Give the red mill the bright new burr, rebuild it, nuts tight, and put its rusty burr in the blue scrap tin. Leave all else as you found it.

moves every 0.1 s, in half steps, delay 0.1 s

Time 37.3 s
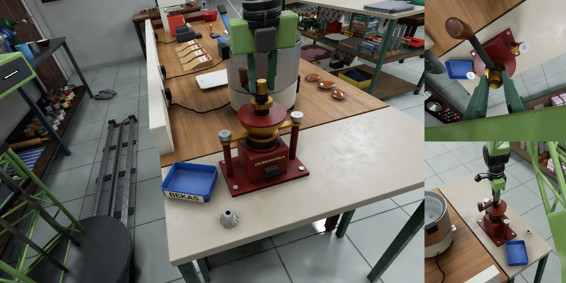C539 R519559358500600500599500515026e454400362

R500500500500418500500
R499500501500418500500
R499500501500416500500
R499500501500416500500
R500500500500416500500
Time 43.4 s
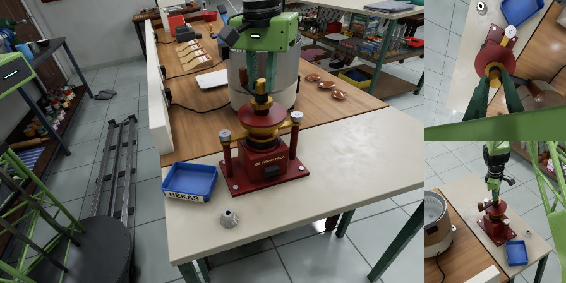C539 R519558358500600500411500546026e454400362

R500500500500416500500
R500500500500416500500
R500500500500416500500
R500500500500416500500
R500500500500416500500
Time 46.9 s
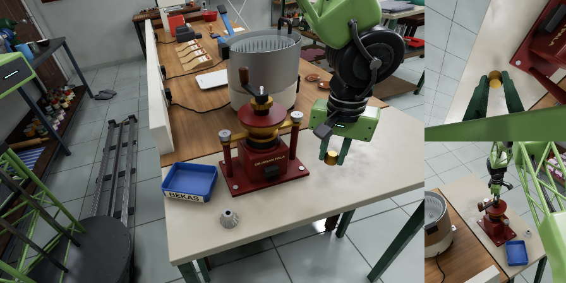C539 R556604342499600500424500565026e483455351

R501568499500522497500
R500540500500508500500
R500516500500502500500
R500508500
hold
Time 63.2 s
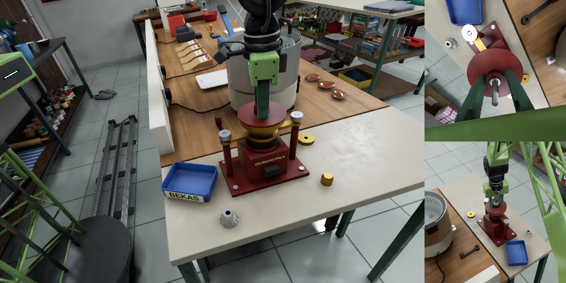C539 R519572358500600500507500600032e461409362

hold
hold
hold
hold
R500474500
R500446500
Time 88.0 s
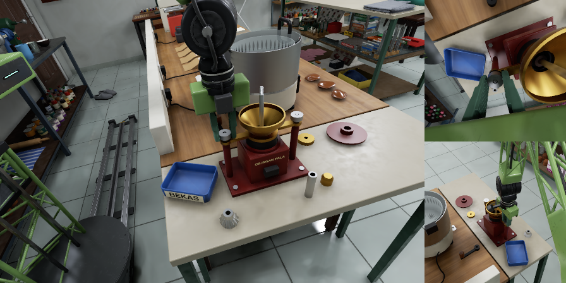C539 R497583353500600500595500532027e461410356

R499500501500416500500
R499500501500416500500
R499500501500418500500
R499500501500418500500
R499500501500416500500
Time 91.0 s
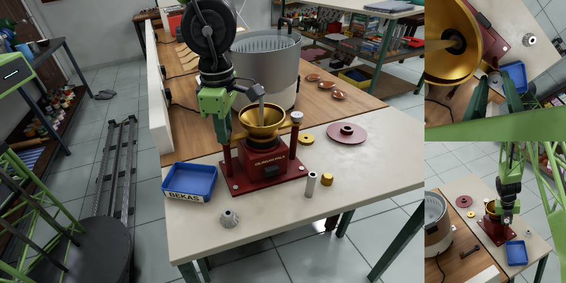C539 R497583353500600500468500405031e461410357

hold
hold
hold
R500500500500524500500
R500500500500558500500
R500500500500578500500
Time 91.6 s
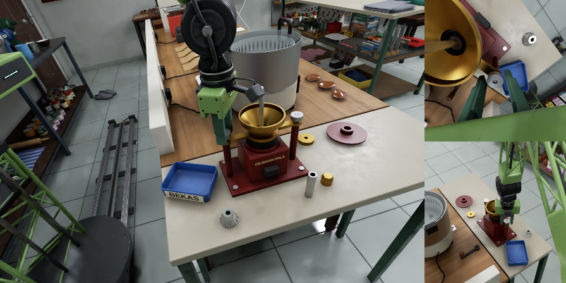C539 R497583353500600500456500410036e461410357

R500500500500582500500
R500500500500582500500
R500498500500584500500
R500498500500584500500
R500500500500582500500
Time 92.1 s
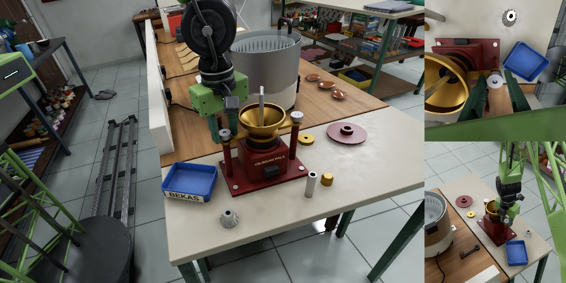C539 R497583353500600500406500466036e461410357

R500502500500582500500
R500500500500584500500
R500498500500584500500
R500500500500582500500
R500500500500582500500
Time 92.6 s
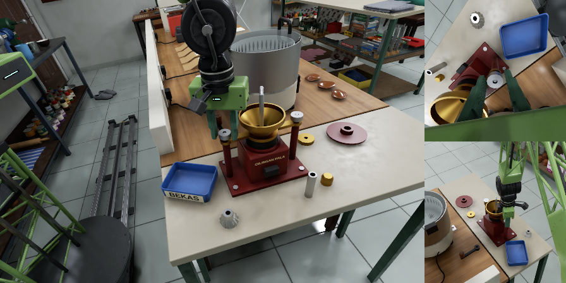C539 R497583353500600500409500541036e461410357

R500500500500582500500
R500500500500584500500
R500500500500584500500
R500500500500582500500
R500500500500582500500
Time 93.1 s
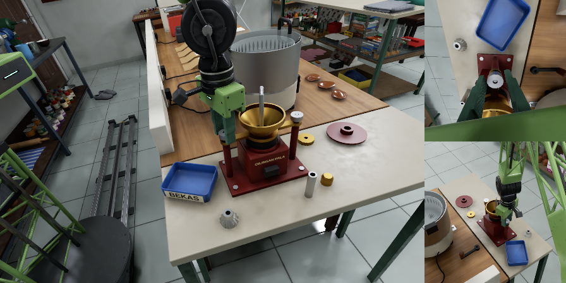C539 R497583353500600500463500593036e461410357

R500500500500584500500
R500500500500584500500
R500500500500582500500
R500500500500582500500
R500500500500582500500
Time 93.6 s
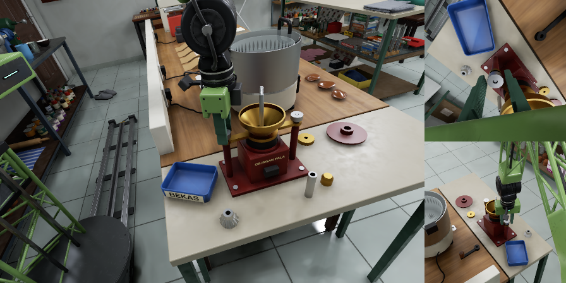C539 R497583353500600500538500593036e461410357

R500498500500584500500
R500500500500584500500
R500500500500582500500
R500500500500582500500
R500500500500584500500
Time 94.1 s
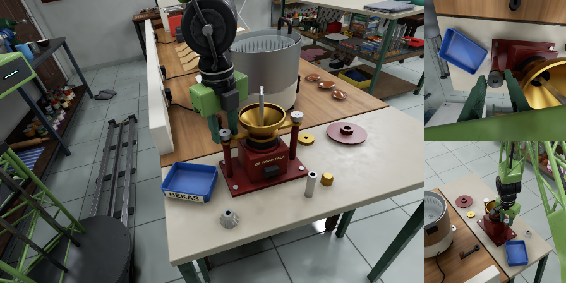C539 R497583353500600500592500540036e461410357

R500500500500584500500
R500500500500582500500
R500500500500582500500
R500500500500582500500
R500500500500582500500
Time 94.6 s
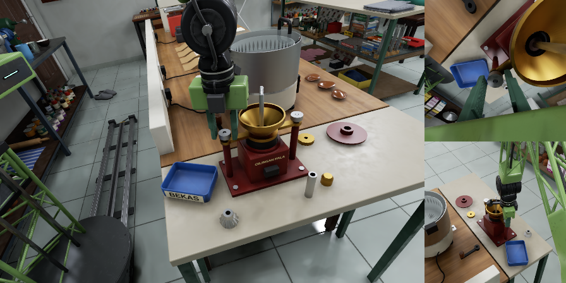C539 R497583353500600500594500465036e461410356

R500498500500584500500
R500500500500584500500
R500500500500582500500
R500500500500582500500
R500500500500580500484
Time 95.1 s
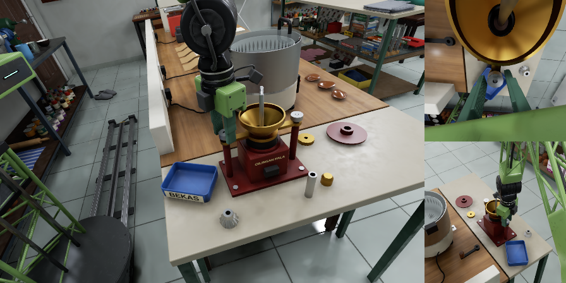C539 R497583353500600500543500410036e461410356

R500500500500552500500
R500500500500520500500
hold
hold
hold
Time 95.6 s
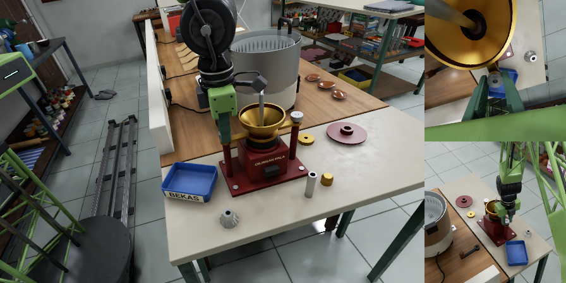C539 R497583353500600500513500401027e461410356

R500500500500466500500
R500500500500432500500
R500500500500418500500
R500500500500416500500
R500500500500416500500
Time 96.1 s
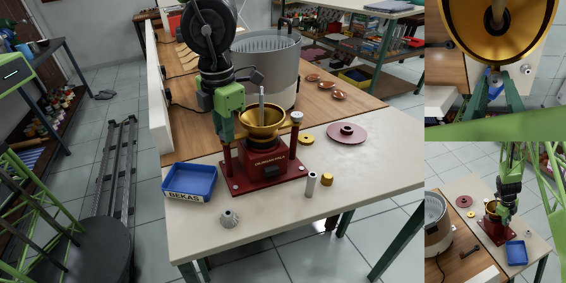C539 R497583353500600500563500422027e461410356

R500500500500418500500
R500500500500418500500
R500500500500416500500
R500500500500416500500
R499500501500418500500
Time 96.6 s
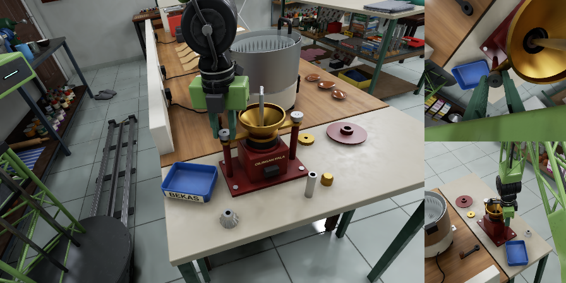C539 R497583353500600500599500488027e461410356

R499500501500418500500
R499500501500418500500
R500500500500416500500
R499500501500416500500
R499498501500418500500
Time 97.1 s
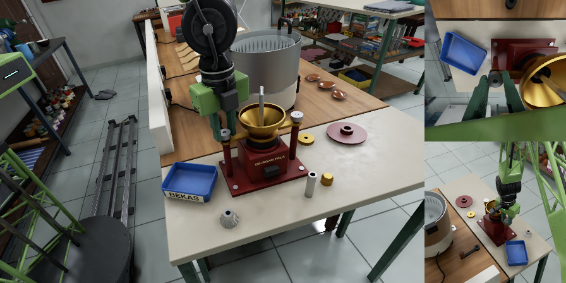C539 R497583353500600500580500560027e461410357

R499498501500418500500
R499498501500416500500
R499498501500416500500
R499498501500418500500
R499498501500418500500
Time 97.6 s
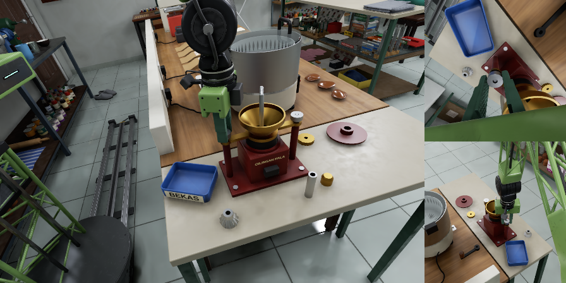C539 R497583353500600500516500599027e461409357

R499498501500418500500
R499498501500416500500
R499498501501416501500
R497498500501418501500
R499498499500418500500
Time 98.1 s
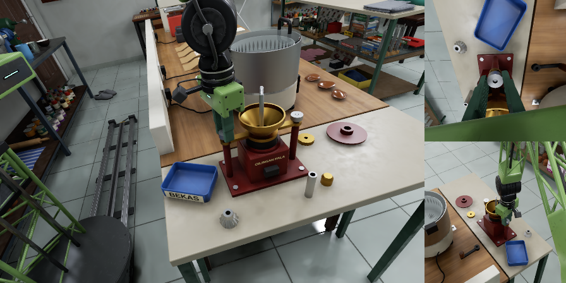C539 R497583353500600500442500582027e461409357

R499498501500418500500
R499498501500416500500
R499498501500416500500
R499498499500418500500
R499498499500418500500
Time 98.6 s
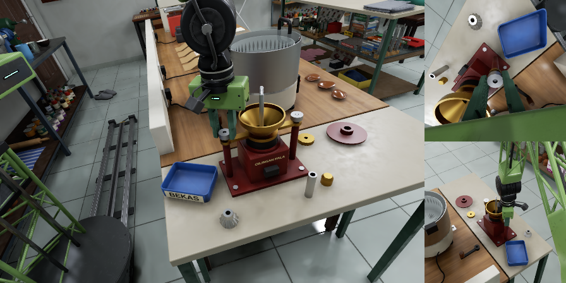C539 R497582353500600500402500519027e461409357

R500498500500418500500
R500498500500416500500
R500498500500416500500
R500498500500418500500
R500498500500418500500
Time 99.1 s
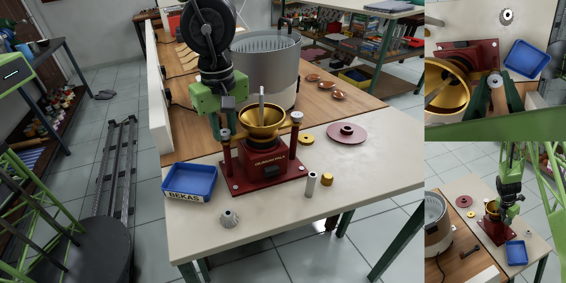C539 R497582353500600500416500445027e461409357

R500498500500418500500
R500498500500416500500
R500498500500426500500
R500498500500458500500
hold
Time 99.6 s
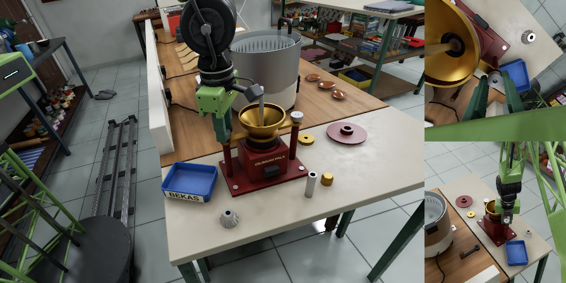C539 R497582353500600500466500406027e461409356

hold
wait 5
R500498500500500500510
R500496500500500500509
hold
hold
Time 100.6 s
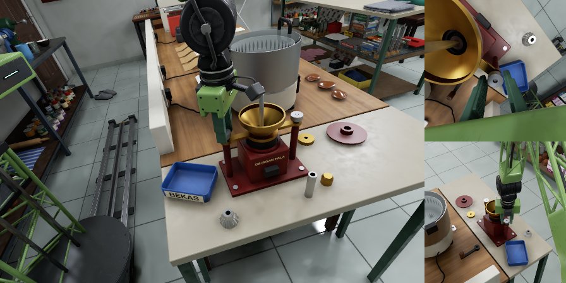C539 R497582353500600500466500406036e461409357

R500502500500510500500
R500502500500540500500
R500500500500568500500
R500500500500582500500
R500500500500584500500
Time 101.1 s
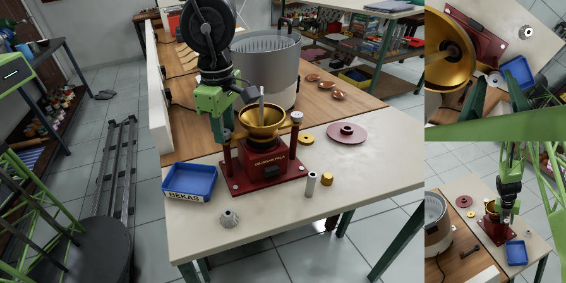C539 R497582353500600500436500423036e461409357

R500500500500582500500
R500500500500582500500
R500500500500584500500
R500500500500584500500
R500500500500584500500
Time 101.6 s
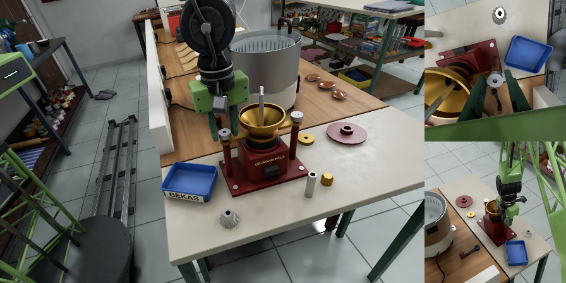C539 R497582353500600500401500490036e461409357

R500500500500582500500
R500500500501582501500
R500500500501582501500
R500500500500584500500
R500500500500584500500
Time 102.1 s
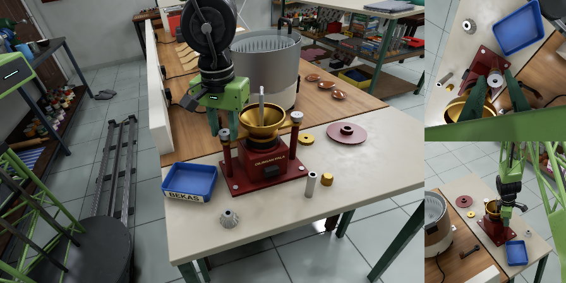C539 R497582353500600500421500562036e461409357

R500500500500582500500
R500500500500582500500
R499500501500584500500
R500500500500584500500
R500500500500582500500
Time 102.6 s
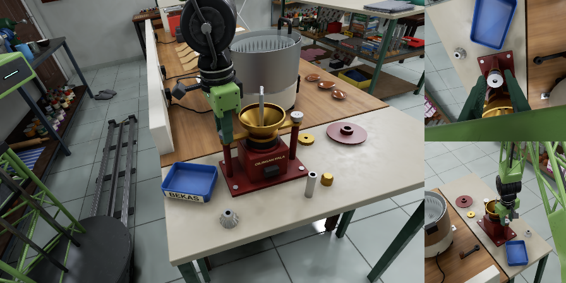C539 R497582353500600500487500599036e461409357

R500500500500582500500
R500500500500584500500
R500500500500584500500
R500500500500582500500
R500500500500582500500
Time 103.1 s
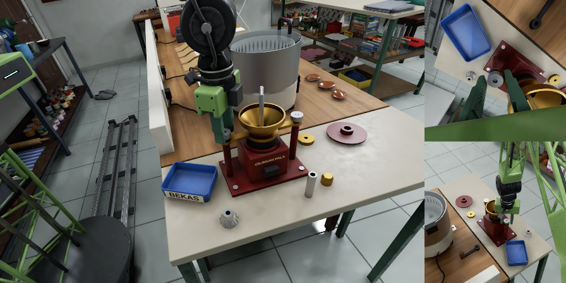C539 R497582353500600500560500580036e461409357

R500500500500584500500
R500500500500584500500
R500500500500582500500
R500500500500582500500
R500500500500584500500
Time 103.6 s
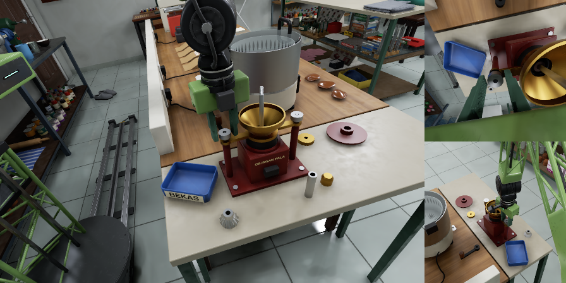C539 R497582353500600500599500516036e461409357

R500500500500584500500
R500500500500582500500
R500500500500582500500
R500500500500584500500
R500500500500584500500
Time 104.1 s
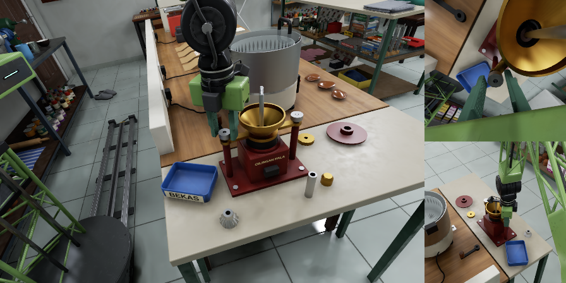C539 R497582353500600500582500443036e461409357

R500500500500582500500
R500500500500582500500
R500500500500582500500
R500500500500568500484
R500500500500536500500
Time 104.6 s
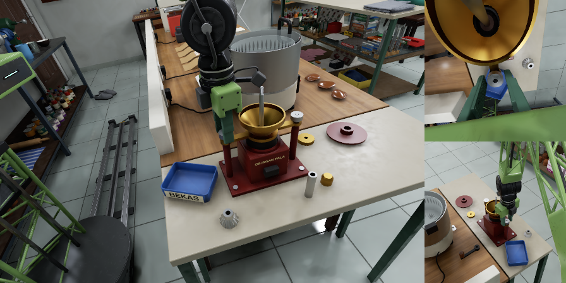C539 R497582353500600500520500402036e461409357

hold
hold
hold
R500500500500500500492
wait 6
R500500500500466500500
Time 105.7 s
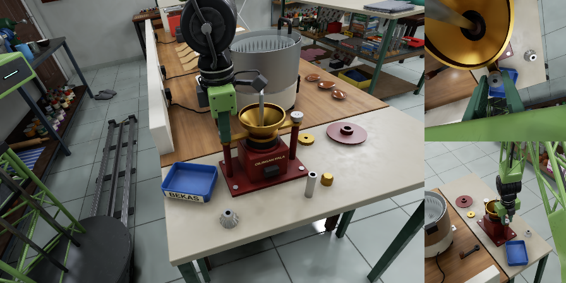C539 R497582353500600500511500401027e461409356

R500500500500430500500
R500500500500416500500
R500500500500418500500
R500500500500418500500
R500500500500416500500
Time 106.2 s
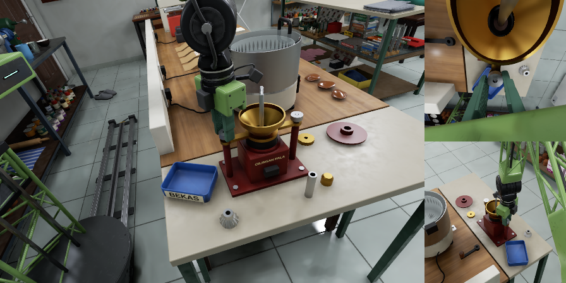C539 R497582353500600500567500426027e461409357

R499500501500416500500
R499500501500418500500
R499500501500418500500
R500500500500416500500
R499500501500416500500
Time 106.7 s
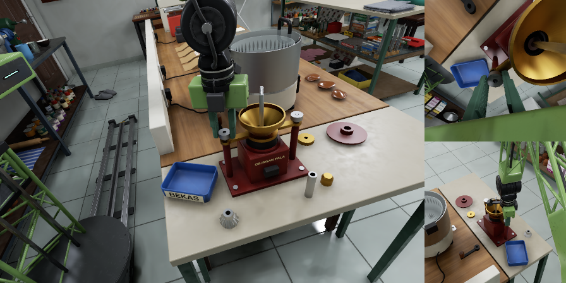C539 R497582353500600500600500494027e461409357

R499500501500416500500
R499500501500416500500
R499500501500416500500
R499500501500418500500
R499500501500418500500
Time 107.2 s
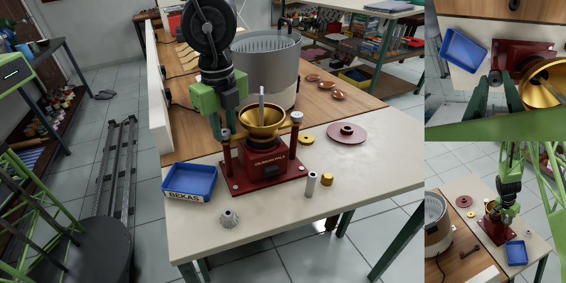C539 R497582353500600500575500566027e461409357

R499500501500416500500
R499500501500416500500
R499500501500416500500
R499500501500416500500
R499500501500416500500
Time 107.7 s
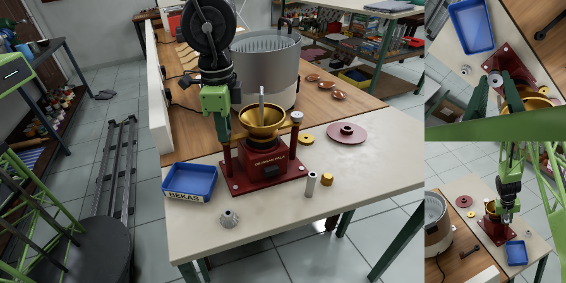C539 R497582353500600500508500600027e461409357

R499500501500418500500
R499500501500418500500
R499500501500416500500
R497500500500416500500
R497500500500416500500
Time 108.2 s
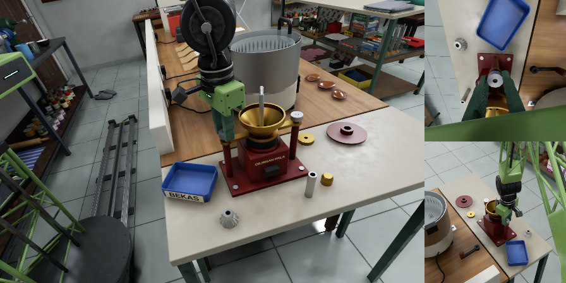C539 R497582353501600500436500577027e461409357

R499500501499416501500
R499500501499418501500
R499500501500418500500
R500500500500416500500
R500500500500416500500
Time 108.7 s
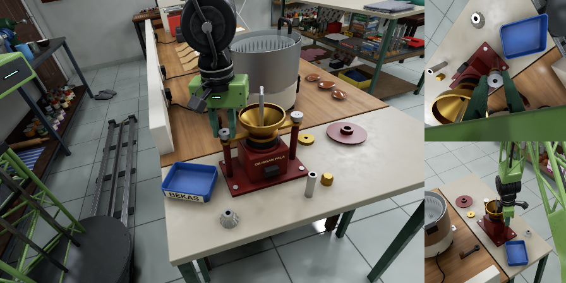C539 R497582353500600500401500511027e461409357

R500500500500416500500
R500500500500416500500
R500500500500418500500
R500500500500418500500
R500500500500416500500
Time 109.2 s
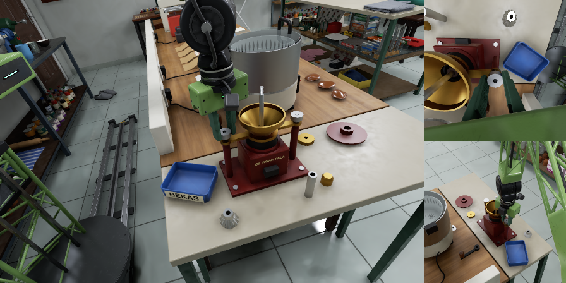C539 R497582353500600500421500439027e461409357

R500500500500416500500
R500500500500428500500
R500500500500458500500
hold
hold
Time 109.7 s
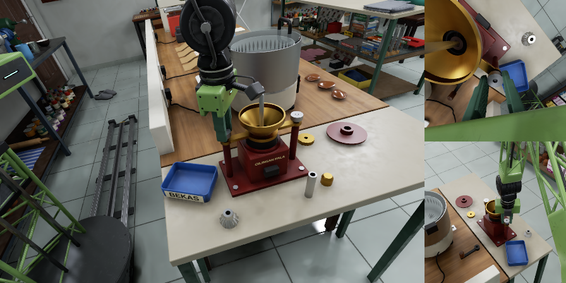C539 R497582353500600500467500406027e461409357

R500500500500500500510
R500500500500500500509
hold
hold
hold
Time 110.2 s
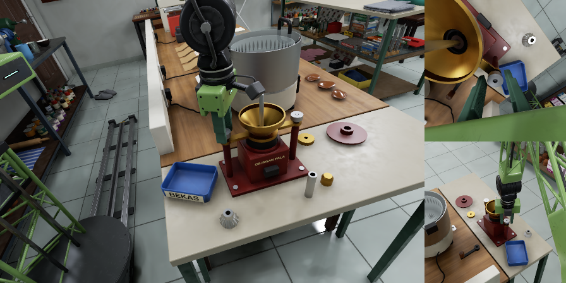C539 R497582353500600500467500406036e461409357

R500500500500524500500
R500500500500558500500
R500500500500578500500
R500502500500582500500
R500502500500582500500
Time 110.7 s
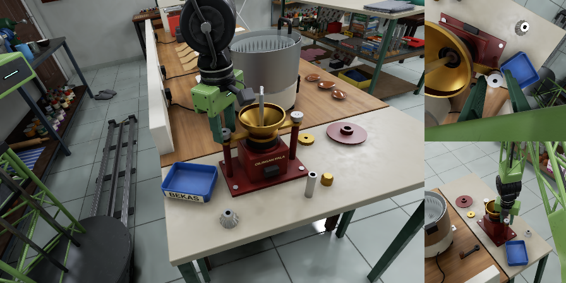C539 R497582353500600500426500433036e461409357

R500500500500584500500
R500500500500584500500
R499500501500582500500
R500500500500582500500
R500500500500584500500
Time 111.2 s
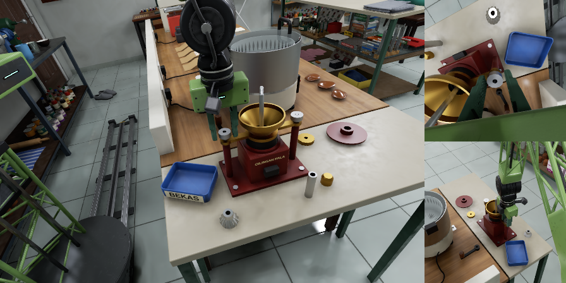C539 R497582353500600500400500504036e461409357

R500500500500584500500
R500502500500582500500
R500500500500582500500
R500500500500584500500
R500500500500582500484
